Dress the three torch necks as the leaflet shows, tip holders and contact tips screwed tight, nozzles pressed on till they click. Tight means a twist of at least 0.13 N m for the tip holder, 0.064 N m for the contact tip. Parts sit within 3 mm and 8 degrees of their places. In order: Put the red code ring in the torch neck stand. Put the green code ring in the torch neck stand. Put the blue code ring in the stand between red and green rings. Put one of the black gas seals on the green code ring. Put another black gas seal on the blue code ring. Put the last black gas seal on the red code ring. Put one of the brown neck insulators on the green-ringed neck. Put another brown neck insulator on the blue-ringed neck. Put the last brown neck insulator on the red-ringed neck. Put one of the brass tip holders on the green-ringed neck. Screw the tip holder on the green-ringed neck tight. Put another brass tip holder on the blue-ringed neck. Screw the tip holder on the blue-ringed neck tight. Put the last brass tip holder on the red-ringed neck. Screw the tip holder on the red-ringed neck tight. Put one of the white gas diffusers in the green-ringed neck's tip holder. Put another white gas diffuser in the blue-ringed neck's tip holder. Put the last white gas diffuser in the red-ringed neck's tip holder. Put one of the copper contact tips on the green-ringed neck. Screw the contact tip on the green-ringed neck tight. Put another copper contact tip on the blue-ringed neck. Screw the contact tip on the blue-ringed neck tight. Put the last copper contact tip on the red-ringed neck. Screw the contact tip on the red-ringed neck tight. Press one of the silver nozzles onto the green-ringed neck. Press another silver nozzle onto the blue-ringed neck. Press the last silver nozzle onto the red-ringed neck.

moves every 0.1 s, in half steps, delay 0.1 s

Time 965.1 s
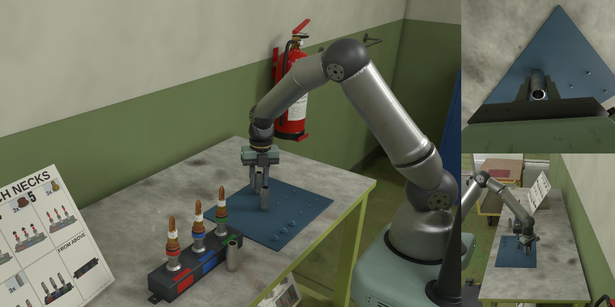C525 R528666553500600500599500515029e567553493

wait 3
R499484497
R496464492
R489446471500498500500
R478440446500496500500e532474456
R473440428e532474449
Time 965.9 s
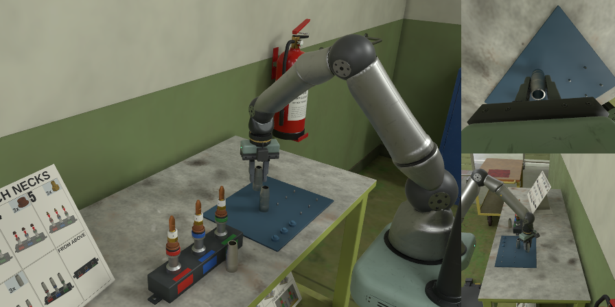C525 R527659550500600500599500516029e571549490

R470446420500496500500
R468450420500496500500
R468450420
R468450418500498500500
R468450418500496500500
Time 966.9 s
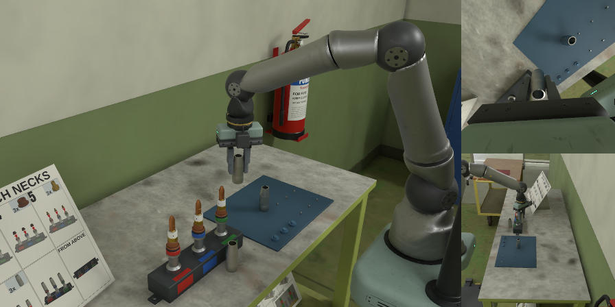C525 R509630506500600500598500522029e587540471

R470452420500496500500
R470456425
R475466437
R484488459498498499500
R492508480
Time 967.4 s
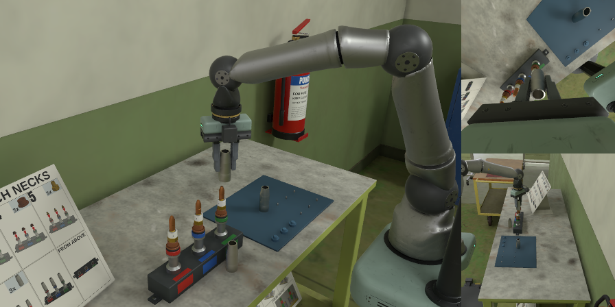C525 R501618485500600501597500524029e588541465

R496512494
hold
R500500500
hold
R500502500
R500514500
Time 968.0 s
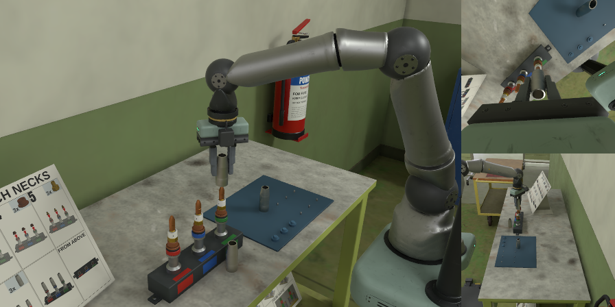C525 R500619482500600500597500525029e586542464

R500530500
R500544500
R500552500
R500548500
R500538500
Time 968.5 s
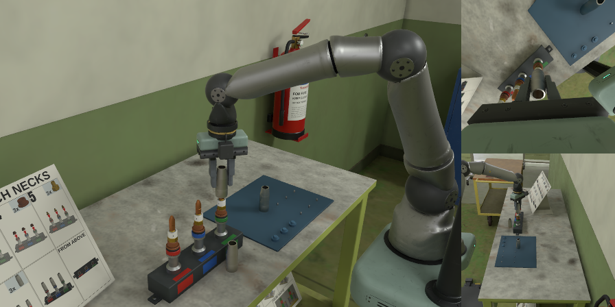C525 R500628482500600500597500525029e584543463

R502530501
R500524500
R500522500
R500522500
R500530500
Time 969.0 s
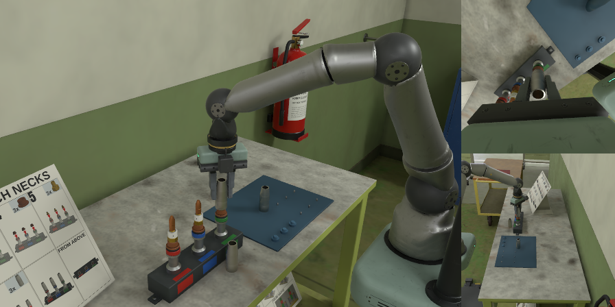C525 R500635482500600500597500525029e582544462

R500530500
R500528500
R500526500
hold
hold
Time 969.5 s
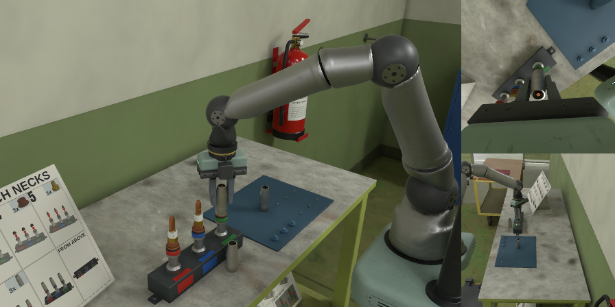C525 R500640482500600500597500525030e580545462

hold
R501510498
R501504498
R501500498
R500494500e503500492
hold
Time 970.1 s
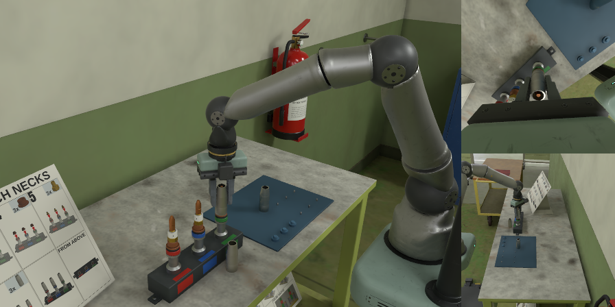C525 R500640482500600500597500525029e580545462

hold
R501496498
R501498498500500500515
R501500498
hold
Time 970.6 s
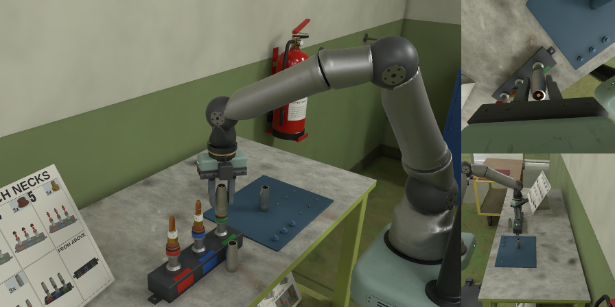C525 R500640482500600500597500525044e580546461

hold
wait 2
R499484502
R501464503
R504438506
R510420514
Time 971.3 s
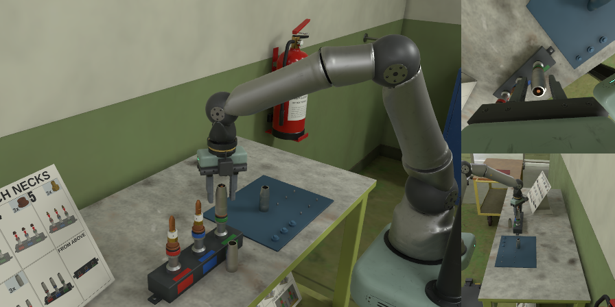C525 R500636483500600500597500525044e582545462

R522424535500498500500
R535446554
R545484568500498500500
R551516576500496500500
R551538576
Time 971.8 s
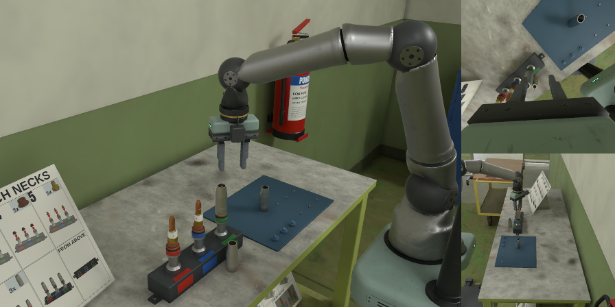C525 R508621494500600500596500527044e592539469

R547548573501498498500
R546552570e498500512
R546552572502498501500e496500511
R548552571502496501500
R546552570
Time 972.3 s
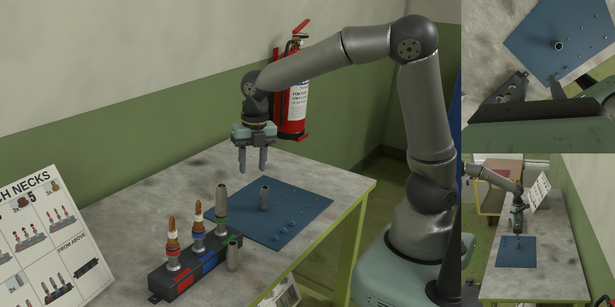C525 R521633514500600500596500529044e594537475

R540558564500498500500
R535562552
R522554530
R508540513
R501522503
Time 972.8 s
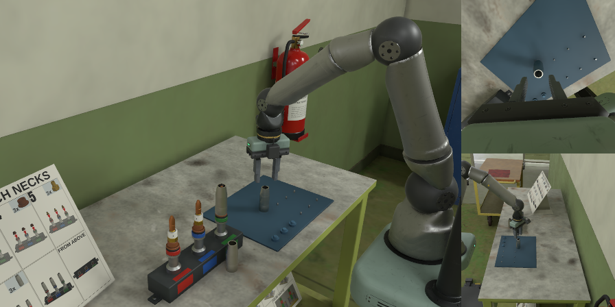C525 R531649529500600500595500531044e587539480

hold
hold
hold
R500514500
R500530500
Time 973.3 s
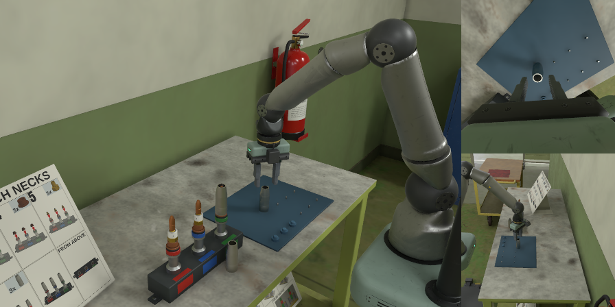C525 R531652530500600500595500531044e586540480

R497544501
R499552502
R500548500
R500536500
R500518500
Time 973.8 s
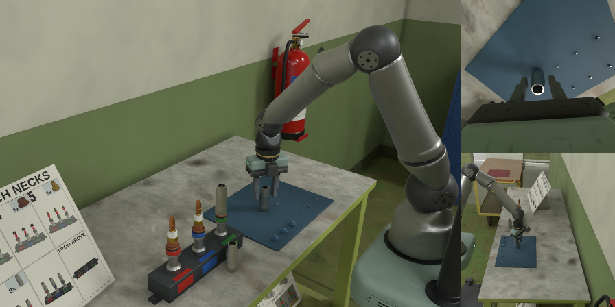C525 R531664530500600500595500531044e578544481

R500506500500498500500
hold
hold
R500500500500500500460
R500500500500500500460
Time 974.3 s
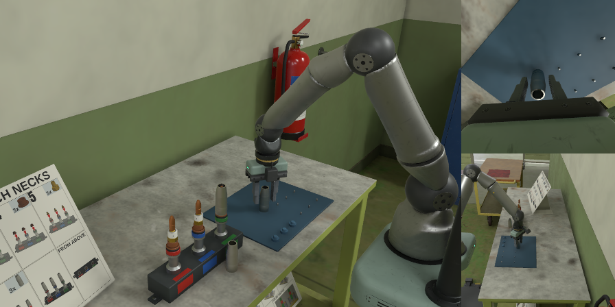C525 R531666530500600500595500531044e576545482

R500500500500500500461
hold
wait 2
R500480500
R500456500e525486487
R500426500
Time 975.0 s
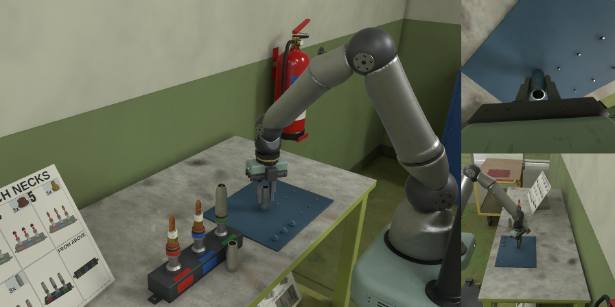C525 R531664530500600500595500531029e577545482

R498404499
R499392497
R494392492
R487396481
R477402469
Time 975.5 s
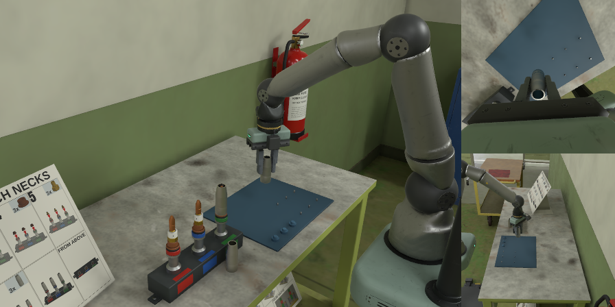C525 R531639529500600500595500532029e594537480

R464418450
R453436432500498500500
R445458418
R441476413500498500500e475510468
R439488412498496499500e464514463
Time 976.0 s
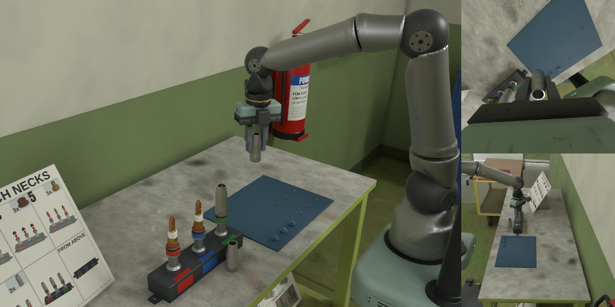C525 R520618514500600501595500532029e600535477

R437494410
R437498410499498502500
R438498408
R437498410500496500500
R439498412
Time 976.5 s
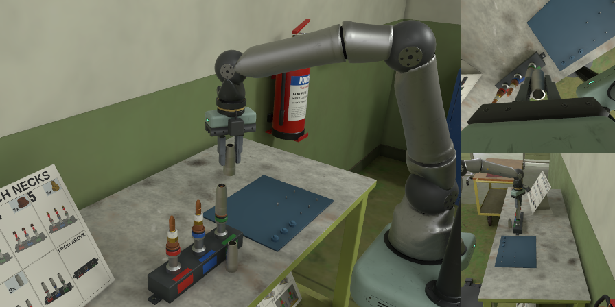C525 R503616488500600500594500534029e589540467

R441498413
R446500421499498502500e458532463
R463512448
R482522473
R494516492
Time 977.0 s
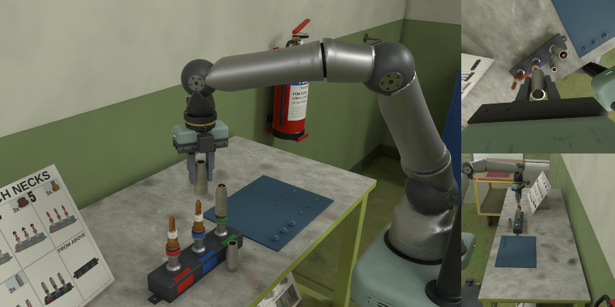C525 R488617467500600501593500537029e577548458

hold
hold
hold
R500514500
R500532500
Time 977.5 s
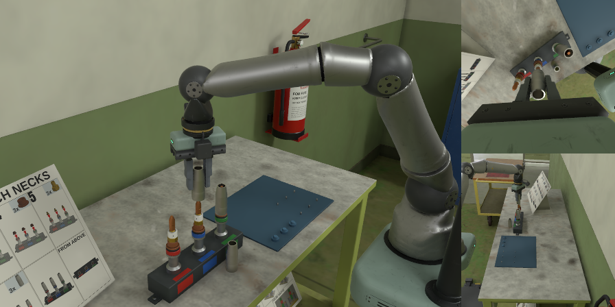C525 R487619466500600500593500537029e577549457

R499546502
R499550502
R500546500
R501538498
R500530500
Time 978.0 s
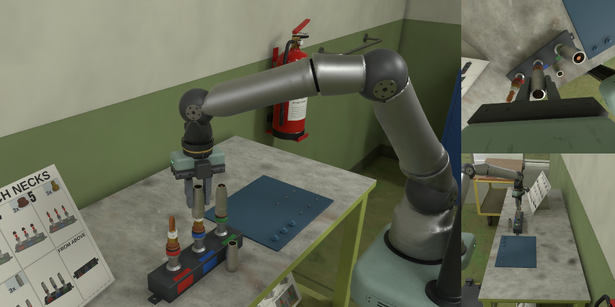C525 R487632466500600500593500537029e575551456

R500524500
R500524500
R500524500
R500530500
R500530500
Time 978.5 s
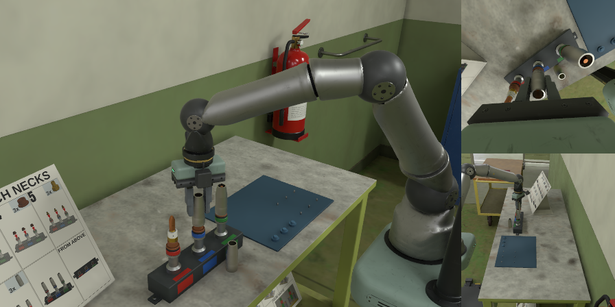C525 R487637466499600500593501537029e573552456

R500528500
R500526500
R500520500
hold
hold
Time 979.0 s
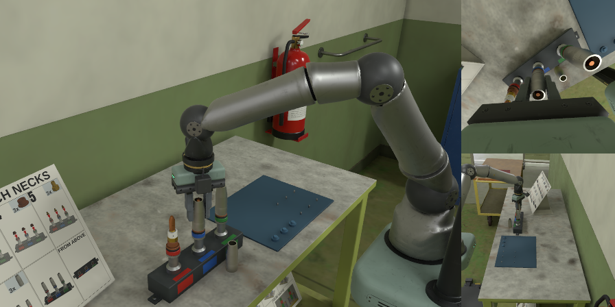C525 R487640466499600500593501536029e572552455

hold
R500512500
R500506500
R500500500
R500494500
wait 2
R500496500
R500500500500498500515
hold
